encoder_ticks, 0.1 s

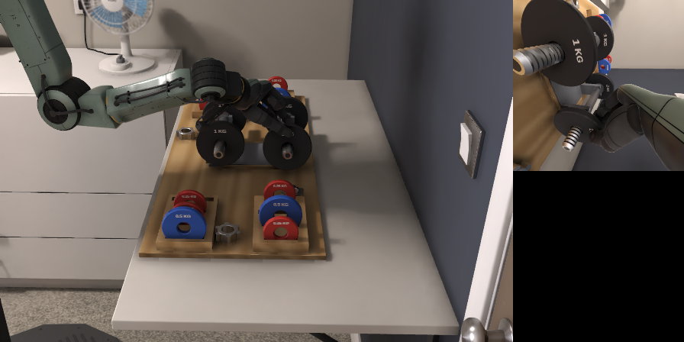R joints 45 12 99 48 -75 -117, 604 -303 133, 64 -41 -65, 54 84 0, 8, tips 20 41 149, 31 67 150, 9 69 149, -14 52 67. Torso joints 787. Base. Camera -143 -1385 738, 46 75 -48, 85 -52 1
2556,2179,3179,2590,1195,720,8,20,41,149,31,67,150,9,69,149,-14,52,67,787,0,0,2048

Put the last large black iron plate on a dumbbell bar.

2542,2174,3190,2584,1200,732,0,21,69,138,27,51,143,7,58,144,-14,52,67,787,0,0,2048
